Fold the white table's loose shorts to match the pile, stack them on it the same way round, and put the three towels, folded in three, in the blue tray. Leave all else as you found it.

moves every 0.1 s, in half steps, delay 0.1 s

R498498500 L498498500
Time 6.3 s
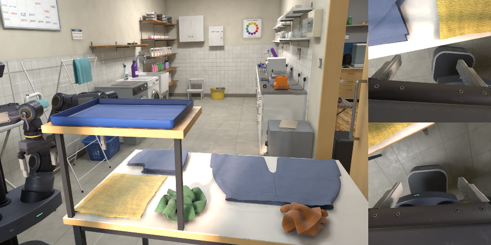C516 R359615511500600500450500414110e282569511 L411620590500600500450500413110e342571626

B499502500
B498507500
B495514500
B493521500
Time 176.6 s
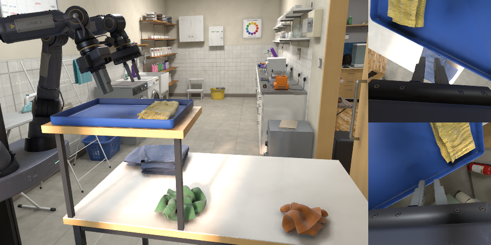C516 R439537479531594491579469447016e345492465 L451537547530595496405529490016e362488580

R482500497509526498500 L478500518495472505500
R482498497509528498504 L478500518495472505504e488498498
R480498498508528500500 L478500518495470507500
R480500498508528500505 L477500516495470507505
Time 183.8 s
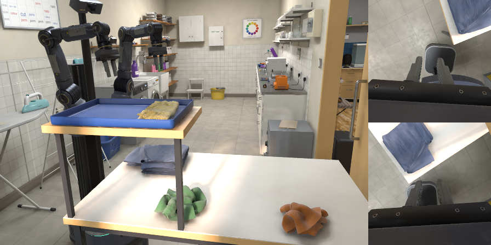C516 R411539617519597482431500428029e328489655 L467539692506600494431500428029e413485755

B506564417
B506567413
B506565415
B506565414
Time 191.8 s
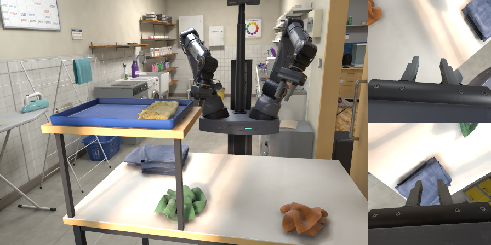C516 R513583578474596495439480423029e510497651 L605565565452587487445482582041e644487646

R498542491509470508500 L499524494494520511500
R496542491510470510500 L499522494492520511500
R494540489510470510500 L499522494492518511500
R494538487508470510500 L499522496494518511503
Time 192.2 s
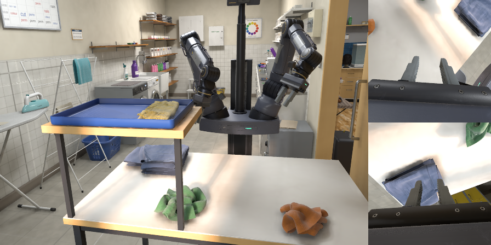C516 R512592575469595495459482410029e511500645 L605570563444582490459483589041e642488640

R493544484509468508500 L497522495494520511500
R490550480507468507500 L497522493494518511500
R484560468503468505500 L499524494494518511500
R479570459500468502500 L499522496494518511500
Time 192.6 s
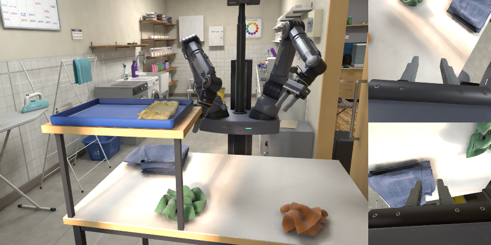C516 R510602571464593494482487403029e512505638 L605575562436577495473484595044e640491633

R476576453500468500500 L499522496494520511500
R475574450500466500500 L497522495492520511500e488520457
R473572450498466500500 L499522494492518511500
R473574450498466500500 L499522496494518511503
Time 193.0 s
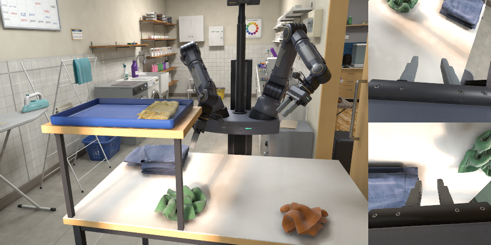C516 R506618561466593486506488401029e509514629 L604580560430571501488487598044e639494625

R473572450498466500500 L499522496494518511500
R473568448498468500500 L499524496494518511504
R466560445500472500500 L499524496494520511500
R458550441500478500500 L499522496494520511500
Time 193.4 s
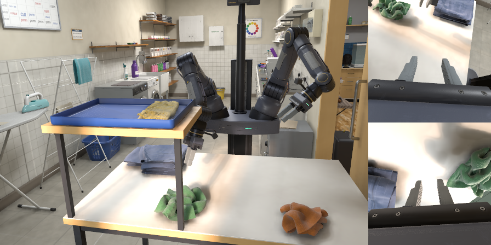C516 R500633550471593478530487406029e505527621 L604586559425566507502491600048e638499616

R452538440498486500500 L499522496494518511500
R448526439 L499520496494516511500
R455514449 L501516496495514507500
R461508458 L500514498495512507500
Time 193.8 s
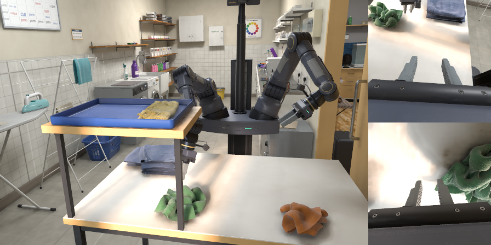C516 R491643536473593475541487410029e500543615 L604591557421560515516497599048e639505608

R471504468 L500510500497508506500
R479502480 L500506502497506504500
hold
R498498500
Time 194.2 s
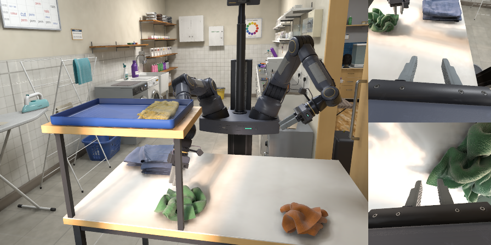C516 R484644529473593475541487410029e499552613 L604593556420557519523500597048e639509605

hold
hold
R496508499
R493518497
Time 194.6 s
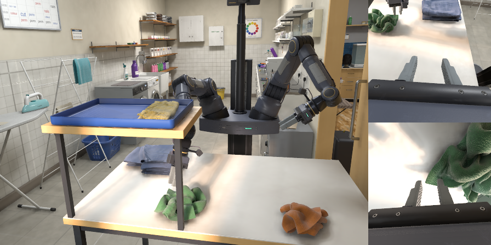C516 R484644528473593474540487410029e499552613 L604593556420557519524500597048e639509605

R491524496
R491524494
R493524495
R493522497500500500497
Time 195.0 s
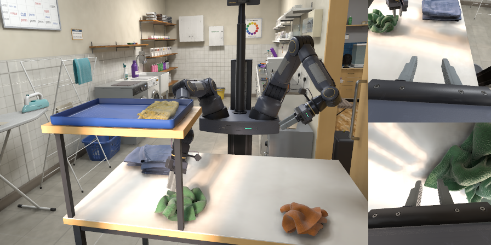C516 R482650527473593474540487409029e500558612 L604593556420557519524500597048e639509605

R494512497
hold
R500498500500500500497
hold
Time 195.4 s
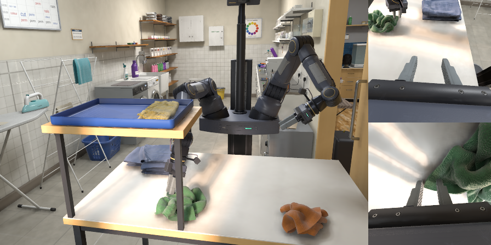C516 R481652526473593475540487409023e500562611 L604593556420557519524500597048e639509605

R500498502500500500497
R500498500
R502500500498500500497
hold
